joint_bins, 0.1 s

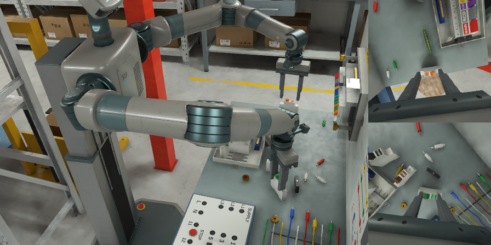R joints 104 21 -126 90 -74 60 30, 648 -121 61, -1 0 -100, 51 -86 -1, 44. L joints 91 47 -98 84 -89 82 -63, 679 352 97, 0 0 -100, -98 17 0, 58. Torso joints 769. Base. Camera 624 -988 977, -25 76 -61, 97 24 -9

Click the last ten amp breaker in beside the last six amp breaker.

132 129 130 130 131 132 127 62 128 128 128 128 128 128 128 116 128 128 128 128
